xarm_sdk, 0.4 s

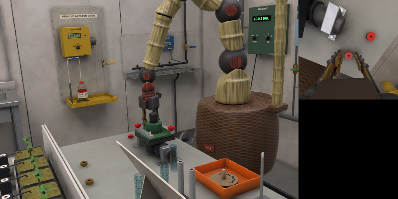R 336 -255 26, 0 1 -100, 30 -95 -1, 44. Camera 1183 867 513, -59 -78 -23, -79 61 -5
arm.set_servo_cartesian([335.7, -254.5, 26.3, -179.5, 0.1, 17.3])
arm.set_gripper_position(283)

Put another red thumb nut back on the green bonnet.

arm.set_servo_cartesian([335.7, -254.7, 26.4, -179.5, 0.1, 17.3])
arm.set_gripper_position(135)
